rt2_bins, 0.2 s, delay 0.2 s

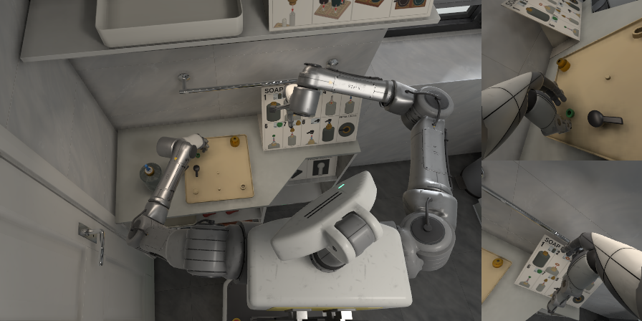R 605 8 361, 0 0 -100, 100 0 0, 104, tips 9 -10 133, 25 112 135, 7 113 135, -11 113 131. L 590 360 43, 10 9 -99, -64 77 1, 41, tips 14 -22 135, 26 -79 135, 7 -79 136, -11 -44 71. Camera -58 169 1388, 41 0 -91, 0 -100 0

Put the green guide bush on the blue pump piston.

0 128 128 128 128 128 128 0 128 128 128 128 128 128 128 128 128 128 128 128 128 128 121 128 128 128 179 129 122 128 128 132 128 128 133 128 128 128 128
